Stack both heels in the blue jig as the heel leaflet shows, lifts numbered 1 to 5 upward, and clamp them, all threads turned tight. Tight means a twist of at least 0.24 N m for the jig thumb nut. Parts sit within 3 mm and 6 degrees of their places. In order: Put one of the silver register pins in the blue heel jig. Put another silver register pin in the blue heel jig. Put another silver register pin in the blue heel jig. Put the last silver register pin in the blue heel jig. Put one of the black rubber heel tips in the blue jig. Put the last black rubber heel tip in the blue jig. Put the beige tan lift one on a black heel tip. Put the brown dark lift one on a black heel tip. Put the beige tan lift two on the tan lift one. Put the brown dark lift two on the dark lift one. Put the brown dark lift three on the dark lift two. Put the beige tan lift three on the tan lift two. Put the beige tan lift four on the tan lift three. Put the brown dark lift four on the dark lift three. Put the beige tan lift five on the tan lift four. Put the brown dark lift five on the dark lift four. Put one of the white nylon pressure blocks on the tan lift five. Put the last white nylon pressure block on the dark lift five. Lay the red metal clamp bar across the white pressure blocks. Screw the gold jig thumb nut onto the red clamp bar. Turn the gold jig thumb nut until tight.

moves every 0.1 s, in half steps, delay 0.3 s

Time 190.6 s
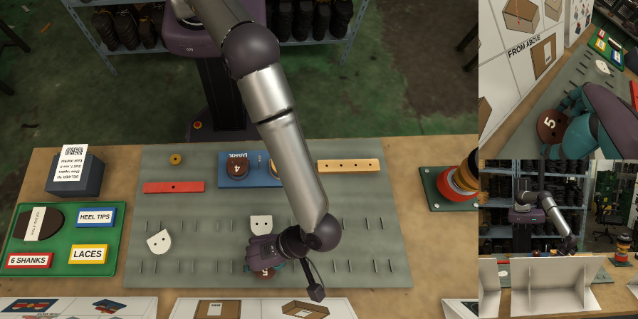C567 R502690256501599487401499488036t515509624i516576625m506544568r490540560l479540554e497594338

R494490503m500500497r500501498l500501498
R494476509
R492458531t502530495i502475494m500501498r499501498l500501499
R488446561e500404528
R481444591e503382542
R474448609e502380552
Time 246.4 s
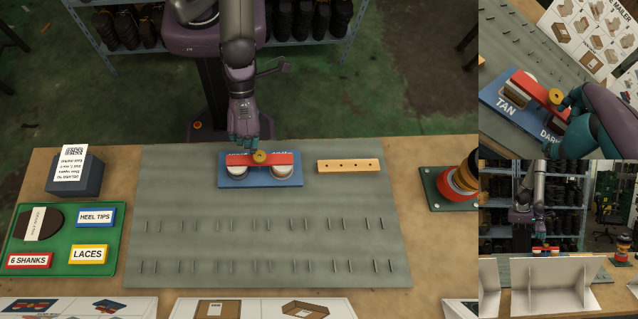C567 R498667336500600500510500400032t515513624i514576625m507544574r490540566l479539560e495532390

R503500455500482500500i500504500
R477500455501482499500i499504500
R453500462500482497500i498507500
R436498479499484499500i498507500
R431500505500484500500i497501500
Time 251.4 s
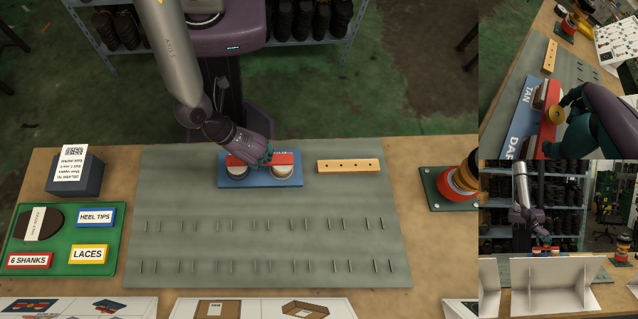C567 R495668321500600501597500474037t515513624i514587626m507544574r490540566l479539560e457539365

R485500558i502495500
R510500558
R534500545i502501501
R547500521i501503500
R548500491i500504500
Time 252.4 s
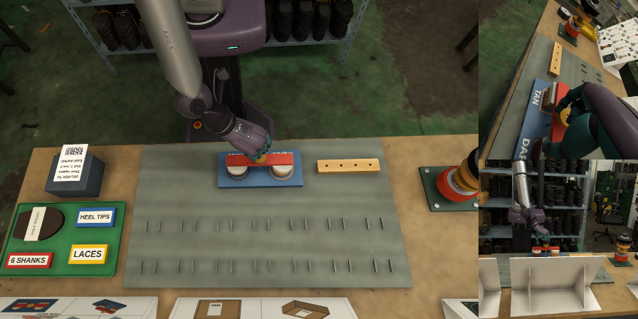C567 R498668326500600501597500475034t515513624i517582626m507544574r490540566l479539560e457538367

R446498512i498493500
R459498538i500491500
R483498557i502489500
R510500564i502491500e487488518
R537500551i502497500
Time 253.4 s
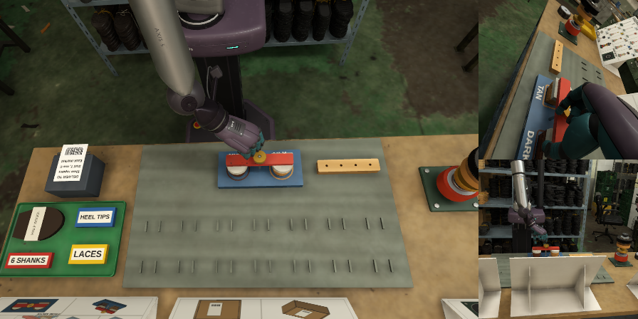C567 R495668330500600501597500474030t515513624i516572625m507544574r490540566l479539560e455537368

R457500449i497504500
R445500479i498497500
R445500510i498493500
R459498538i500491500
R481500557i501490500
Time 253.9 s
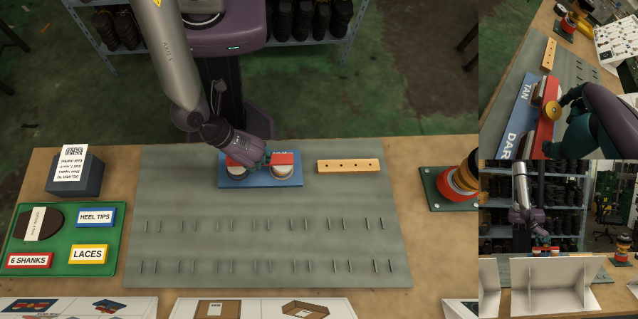C567 R493668320500600501597500474038t515513624i514588625m507544574r490540566l479539560e456540365

R509500562i502491500
R537500553i502497500e499494513
R548500522e506500500
R547500490i501503500e514506489
R535500476i501505500e518508484
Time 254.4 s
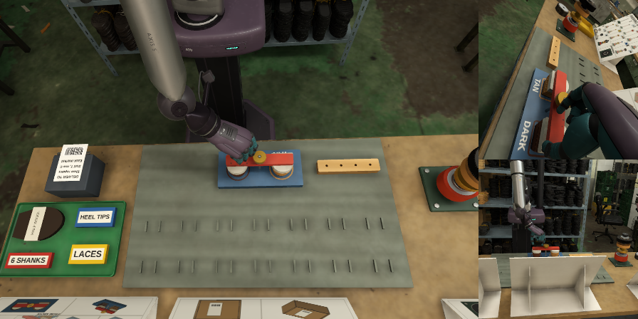C567 R491668329500600500596500473031t515513624i514575625m507544574r490540566l479539560e453537369

R521500479i499511501
Ri498514501
Ri498517501
Ri497518501
Ri497511500
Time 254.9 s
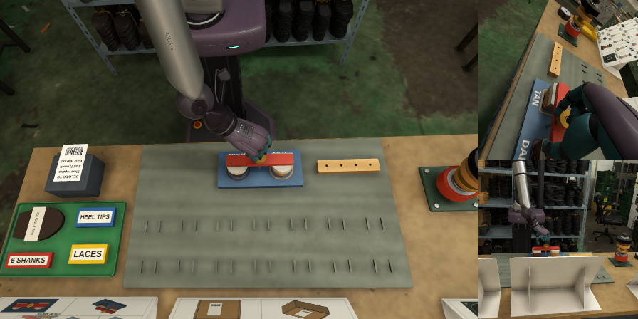C567 R498668328500600501597500475028t515513624i518569624m507544574r490540566l479539560e456538367

R497498500i497503500
Ri499496500
R507498493i501493500
R521502479
R522504474i501495500
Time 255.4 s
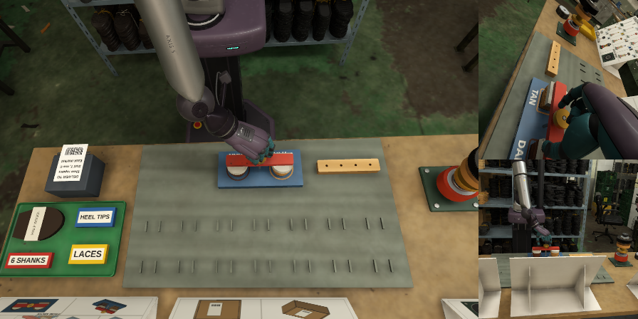C567 R498669326500600501596500474037t515513624i514587625m507544574r490540566l479539560e456538367

R515502484
Ri500499500
hold
hold
Rt500501500i500499500
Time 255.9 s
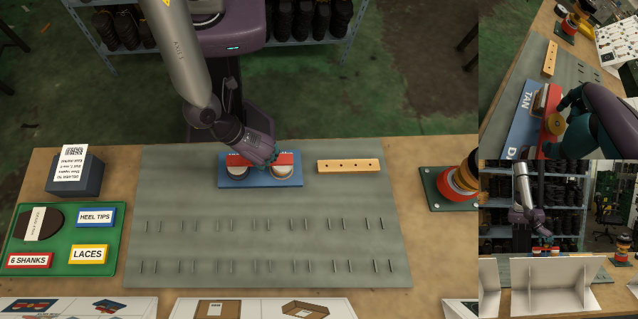C567 R502669323500600501596501474034t515513624i515580625m507544574r490540566l479539560e458540365

Rt500505500i500495500
hold
Ri500495500
Rt500504500i500495500
Ri500495500
Rt500504500i500495500
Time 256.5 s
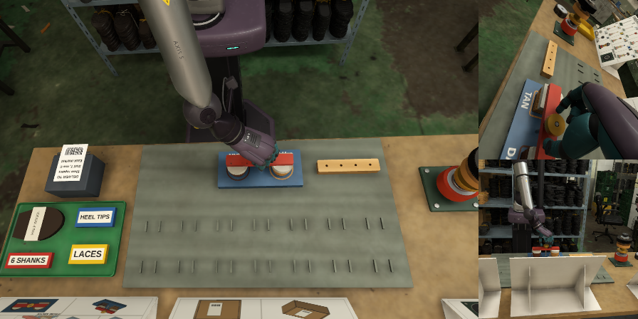C567 R502669323500600501596500474027t515518624i515575625m507544574r490540566l479539560e458540365

Rt499504500i499495500
Rt499504500i499500500
Rt500504500
Rt500501500i500496499
Rt501513497i502483496m500500498r500500498l500500499
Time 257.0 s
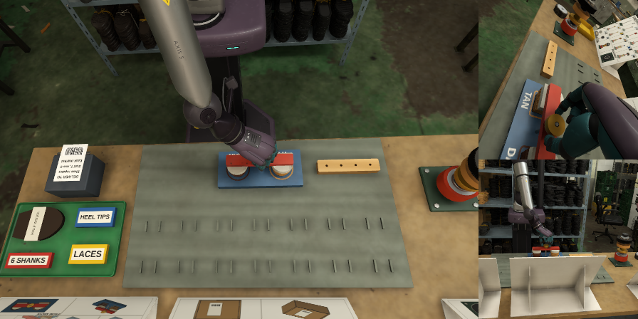C567 R502669323500600501596500474019t515523625i515572626m507544574r490540566l479539560e458540365

Rt502524493i504472491m500500497r500500497l500500497
Rt503531489i506467487m500500497
Rm500500497r500500497
Rt502531489i506467487m500500497r500500497l501500498
Rm500500497l501501498
Rm500500497r500500497l501501498
Rm500500497r500500497l500500498
hold
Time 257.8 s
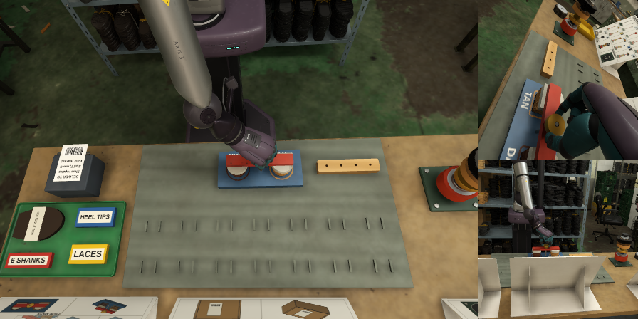C567 R502669323500600500596500474016t516525624i515568625m507544569r490540562l479540556e458540365

Rm500500497r500501497l500500498
hold
hold
Rm500501498r499501499l500501499
hold
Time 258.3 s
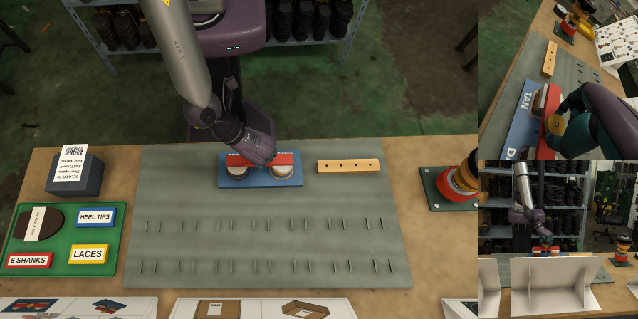C567 R502669323500600500596500473016t516525624i515568625m507544564r491541557l479540552e458540365

R499498501499508499500
R499498501499524499500r500502499l500501499
R499498501500536500500
R499498501500544500500
R499498501500546500500e469498509
R496500501500548500500t506532488i504469487e499492510
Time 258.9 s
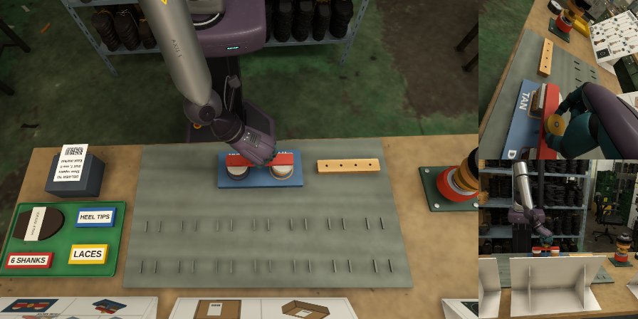C567 R502669323500600500593500462017t514525624i516568625m507545562r490543556l478542551e457539366

R496500501501548501500e548484517
R496500501501550501500t510532488i503469487
R497498503499548501500
R496498501499548501500t514531489
R494498500499536501500
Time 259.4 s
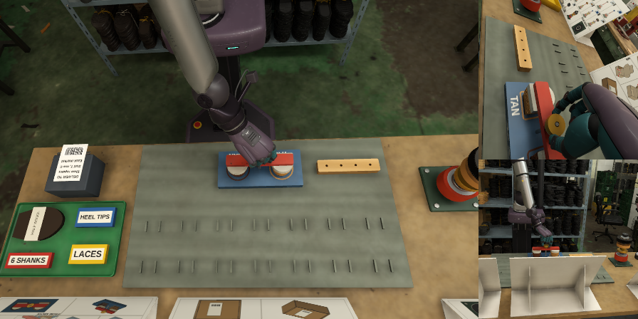C567 R502669323500600501573500432015t508526623i520567626m507545562r490543556l478542551e461537369

R493498499499522501500t514532488
hold
R494498503500504500500
hold
hold
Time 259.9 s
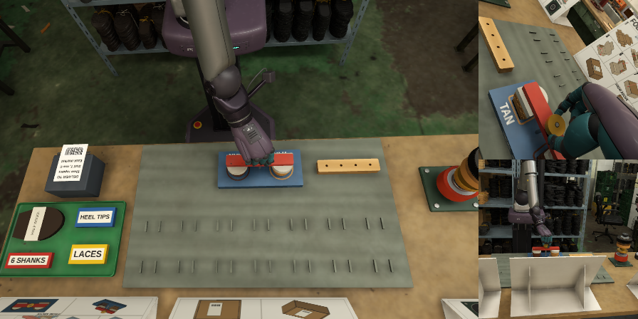C567 R502669322500600500555500417016t512525624i516567625m507545562r490543556l478542551e473535372

R497498503500504500500t512532488i505469488
R496498501500514500500
R496498501500526500500
R496500504500540500500
R497500503500550500500
R496500504500554500500
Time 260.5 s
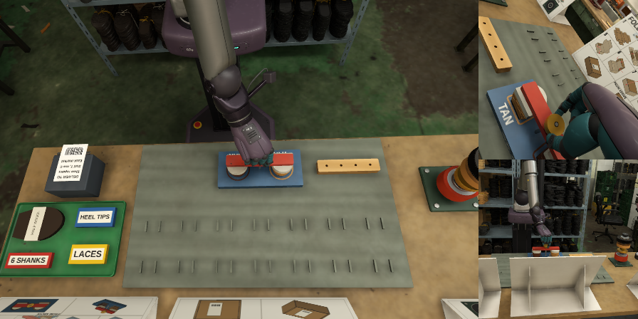C567 R502669322500600500552500414017t514525624i514568625m507545562r490543556l478542551e476535373

R496500504500556500500
R496500504500550500500
R496500504500542500500
R497500503500528500500
hold
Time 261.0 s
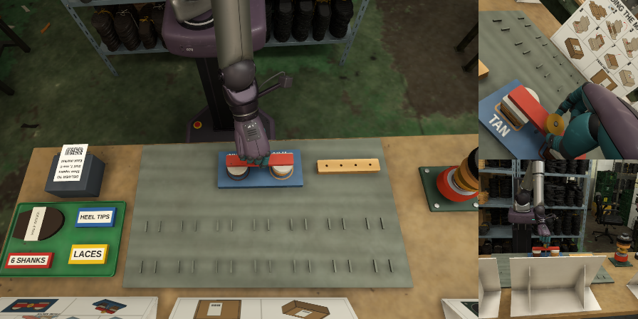C567 R501669322501600500517500402017t514525624i514568625m507545562r490543556l478542551e494536381

hold
hold
R496500504501522501500
R496500504501538501500
R503498503500534500500
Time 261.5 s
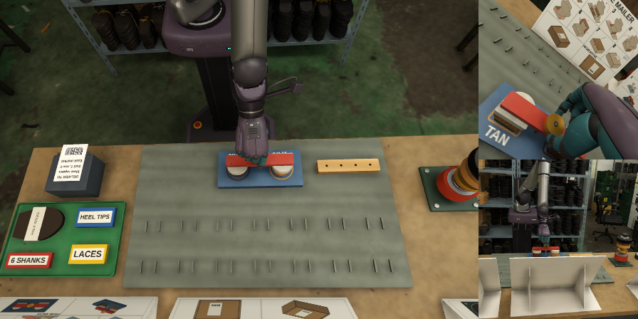C567 R502669322501600500503500400017t513525624i515568625m507545562r490543556l478542551e500537385

hold
hold
hold
R504498501
R504498501499504499500
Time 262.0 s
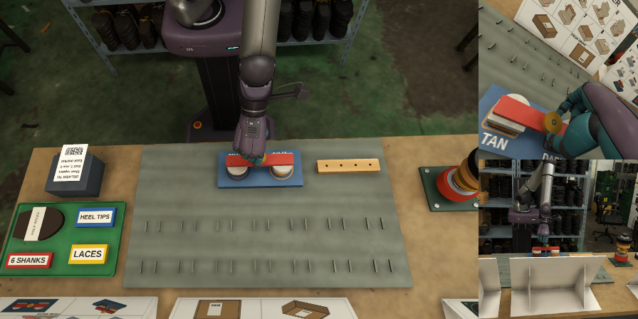C567 R500669322500600500485500401015t514526624i515568625m507545562r490543556l478542551e511540391

R504500501500514500500
R503500503500530500500
R503500503500546500500
R504500501500556500500
R511496497499554499500
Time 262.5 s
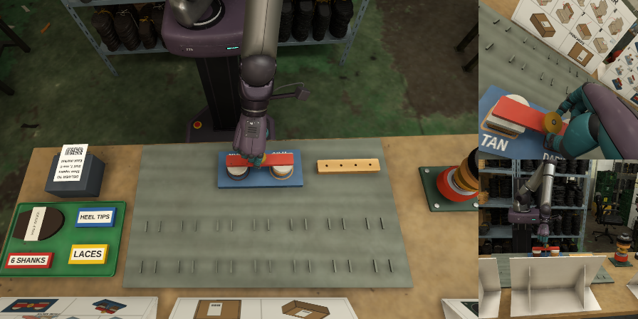C567 R500669323500600501480500402015t514526624i515567625m507545562r490543556l478542551e516543395

R513496496497546500500
R511496494497530500500
Rt514528489i505472488
hold
Rt517528489i505471488
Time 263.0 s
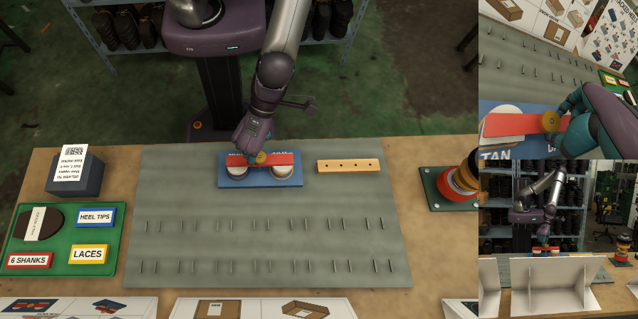C567 R500669323500600501446501416011t511529623i515566625m507545562r490543556l478542551e538564412

Rt506527490i501470486
Rt504520493i501477491
Rt502506498i504492498
Rt502496501i503502501
Rt503495501i505504501
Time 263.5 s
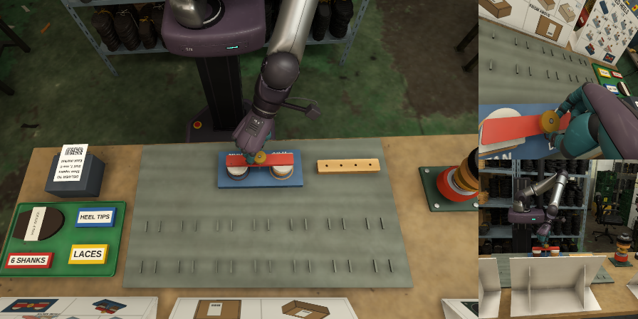C567 R499669324499600501442500418009t511531623i515564625m507545562r490543556l478542551e539565413

R508498494499498499500t504494500i503504500
Rt507487501i501511500m500499505r500498504l501498502
R497500500t507487501i499511499m500499506r500499504l500499503
Rt504490501i496508499m500500506r500498507l501498506
Rt501498500i496501499m499500506r500500504l500499504
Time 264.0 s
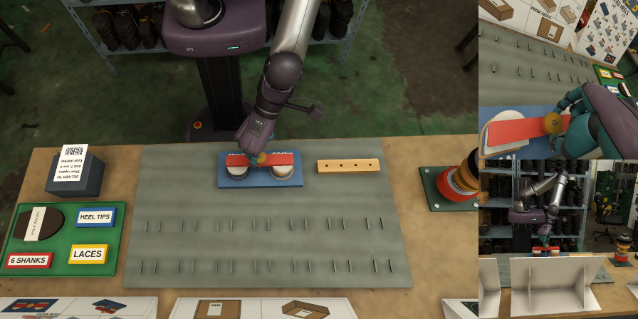C567 R501669323500600500443500418019t511524623i520571626m507545562r490543556l478542551e539565414

Rt499502500i497498500m499500506r500500504
Rr500500502l500500502
Rr500500502
Rr500500502
Rr500499502l500500501
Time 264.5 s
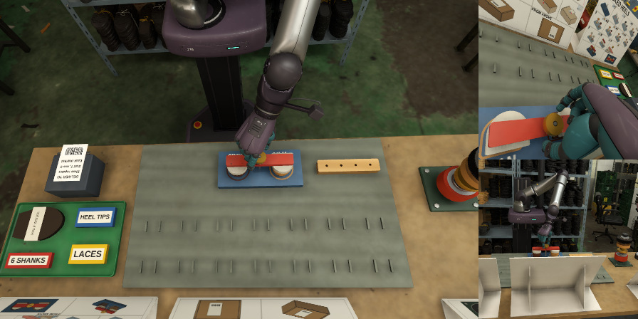C567 R501669323500600500443500418032t515514624i515579625m506544573r490541563l478540557e539565413

Rl500500501
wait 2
R499498501500492500500l501499501
R499498501500480500500
R499500501501464499500
R499500501501448499500
R499500501501438499500
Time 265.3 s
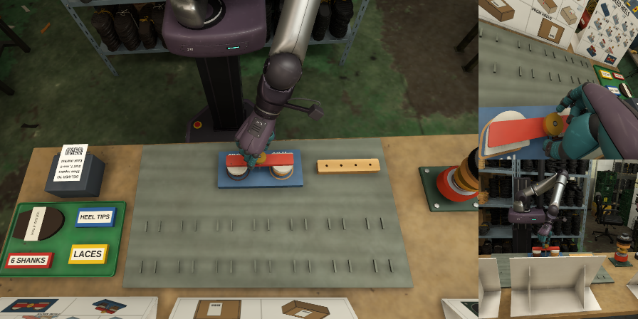C567 R501669323500600500445500416031t515515624i515579625m506544574r490540566l479539559e537562412

R501496499499434499500e342398386
R503494497497430497500e344426396
R504494499499428496500
R506496500500426497500
R506496500500428497500
